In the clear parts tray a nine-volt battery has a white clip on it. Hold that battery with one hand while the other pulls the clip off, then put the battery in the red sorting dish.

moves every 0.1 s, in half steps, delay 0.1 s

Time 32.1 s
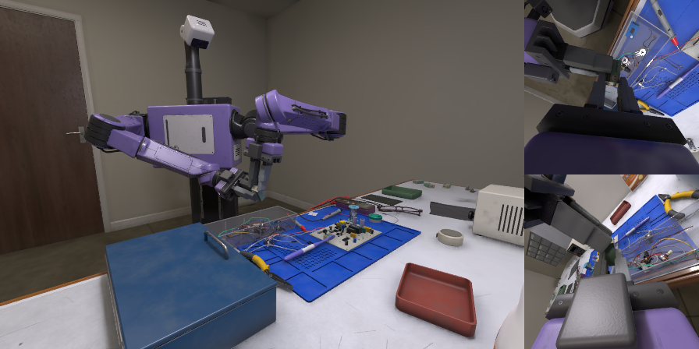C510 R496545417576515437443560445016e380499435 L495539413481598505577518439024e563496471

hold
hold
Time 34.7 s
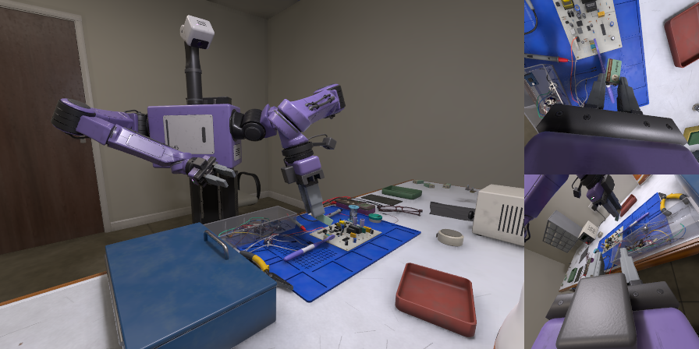C510 R474536431584515448450561438032e358488435 L530547383528596498521491403024e554476455

L588524413495564458500
L585522409496566456500
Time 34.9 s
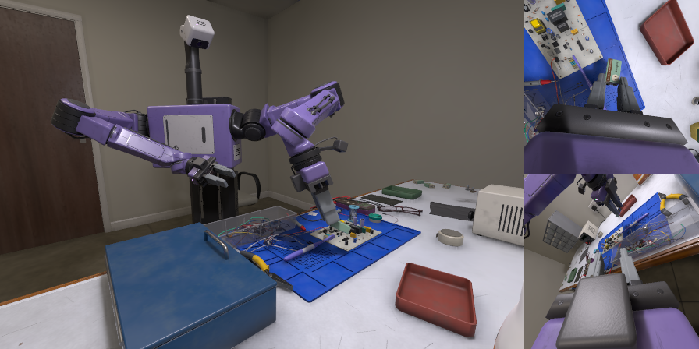C510 R474536431584515447450561438032e358488435 L539549374540591489498488401024e552475453

L585522409494566455500
L583520410493566457500
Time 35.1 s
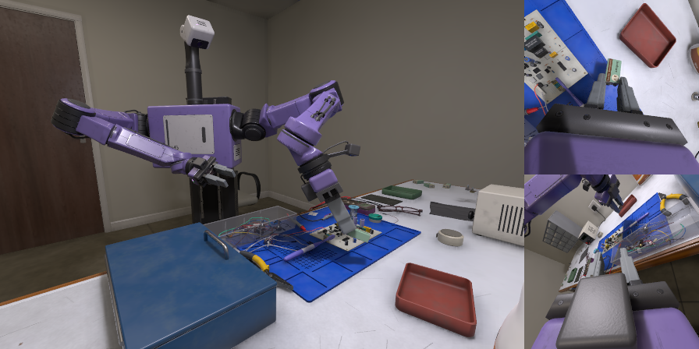C510 R474536431584515447450561438032e358488435 L546551367548586480479489403024e551475450

L578518417494562460500
L570518424494556464500
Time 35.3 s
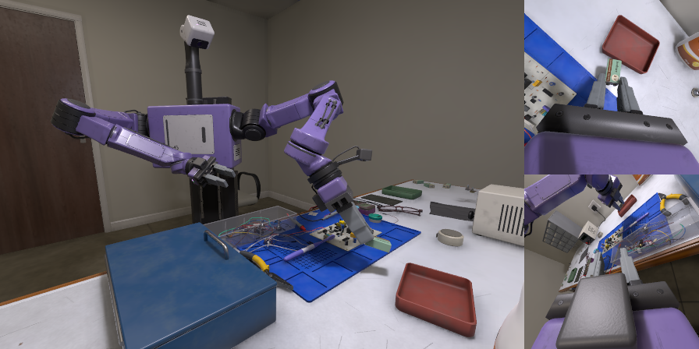C510 R474536430584515447450561438032e358488435 L553553360553579470461491408024e550476449

L552514440495544472500
L535510457497532479500
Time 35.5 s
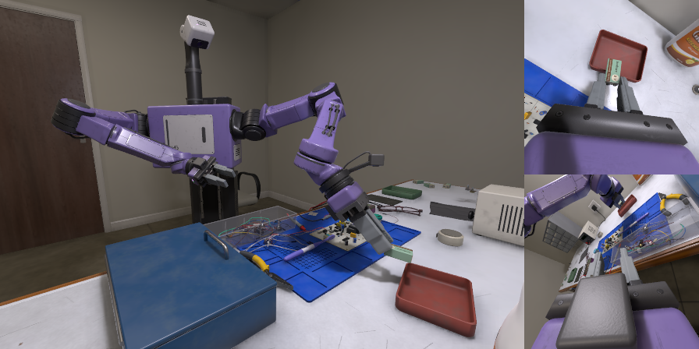C510 R474536431584515447450561438032e358488435 L559554354556573460446495416024e550477448

L521504474
L510502487499510493500
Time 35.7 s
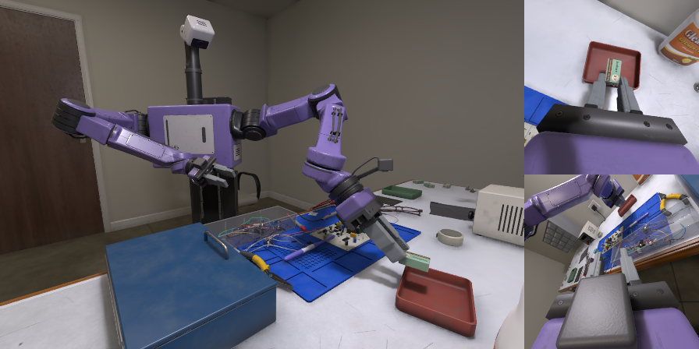C510 R474536431584515447450561438032e358488435 L562555350556570455439498421024e550478447

hold
hold
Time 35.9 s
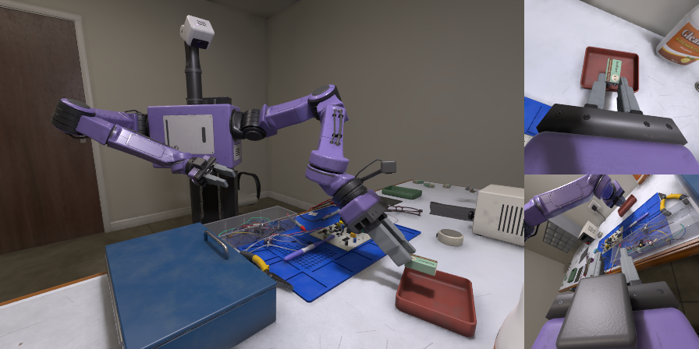C510 R474536431584515447450561438032e358488435 L564556348556567452435500424024e549479447

hold
hold
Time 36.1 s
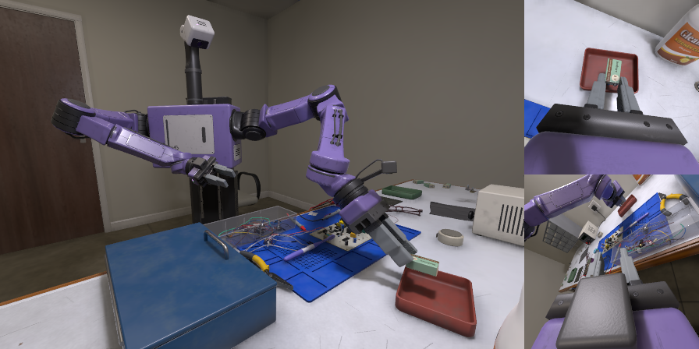C510 R474536431584515447450561438032e358488435 L564556348556567451434500425024e549479447

L507506494
L515516487
L525530479
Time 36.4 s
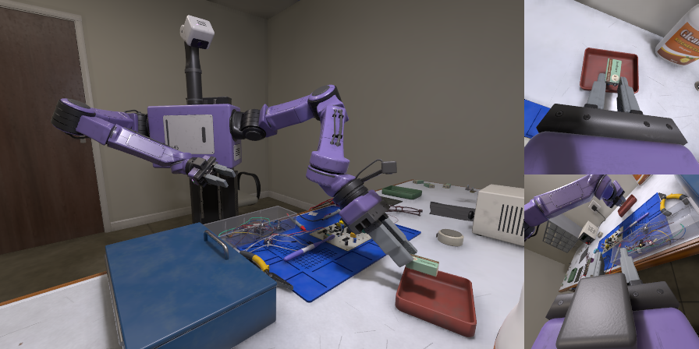C510 R474536431584515447450561438032e358488435 L564556348556567451434500425024e549479446

L530538472
L531542477
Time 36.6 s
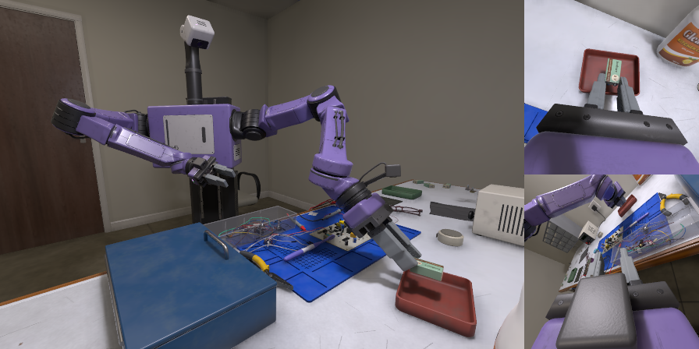C510 R474536431584515447450561438032e358488435 L566558346556567451434500425024e548480445

L525538479
L517532488
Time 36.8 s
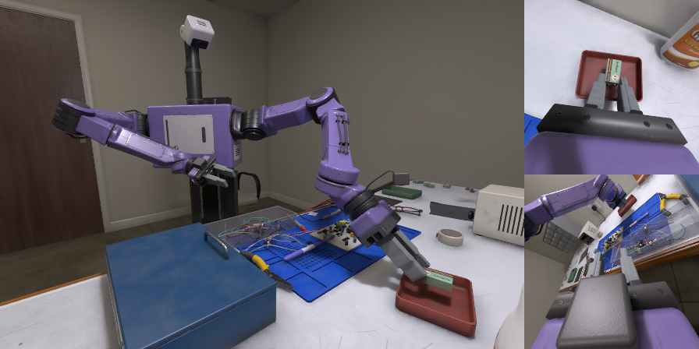C510 R474536430584515447450561438032e358488435 L569561344556567451434500425024e547482442

L508528493
L503522497
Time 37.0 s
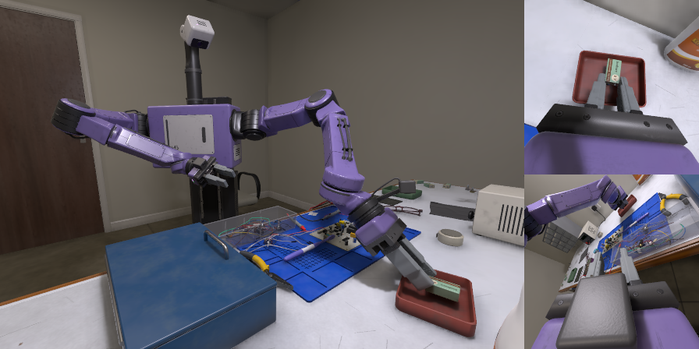C510 R474536430584515447450561438032e358488435 L570564343556567451434500425024e546484441

L501518498
hold
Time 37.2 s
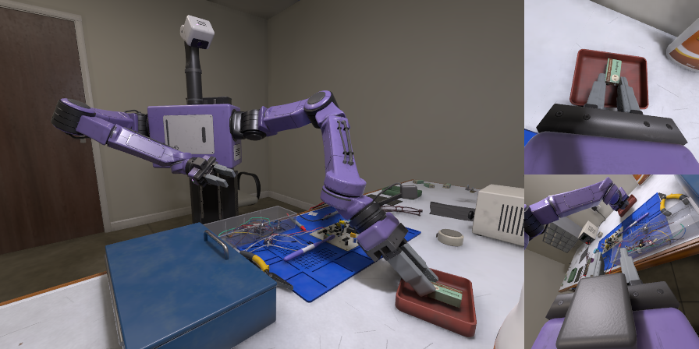C510 R474536431584515447450561438032e358488435 L571567342556567451434500425024e545485440

hold
hold
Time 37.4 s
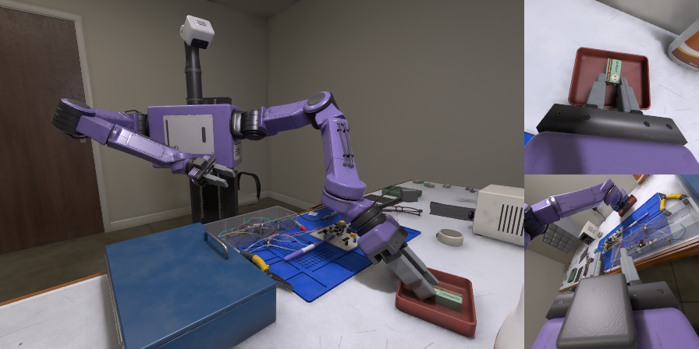C510 R474536431584515447450561438032e358488435 L571568342556567451434500425024e545485439

L500502500500500500512
hold
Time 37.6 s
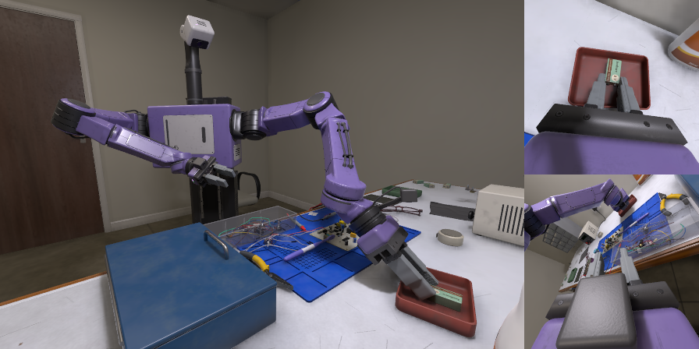C510 R474536431584515447450561438032e358488435 L571568342556567451434500425024e545485439

hold
hold
